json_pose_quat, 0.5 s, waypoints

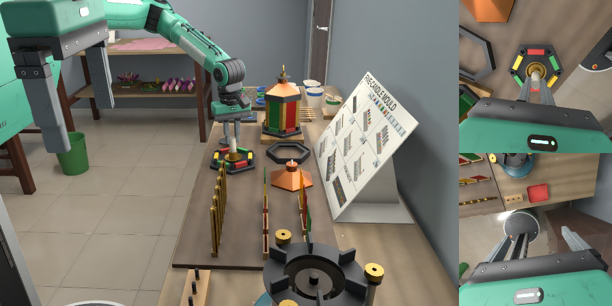R 403 -297 433, 0 0 -100, 0 -100 0, 110. L 512 373 97, 1 -1 -100, -94 -34 -1, 19. Base. Camera 594 -660 575, -8 89 -45, 100 7 -3
{"right": {"position": [0.403, -0.297, 0.433], "rotation": [0.000, -1.000, 0.000, 0.001], "gripper": 0.110}, "left": {"position": [0.512, 0.373, 0.097], "rotation": [0.001, -0.817, 0.576, -0.008], "gripper": 0.019}, "base": [0.000, 0.000, 0.000]}

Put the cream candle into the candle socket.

{"right": {"position": [0.404, -0.296, 0.433]}, "left": {"position": [0.512, 0.372, 0.095], "rotation": [0.000, -0.817, 0.576, -0.007], "gripper": 0.034}}
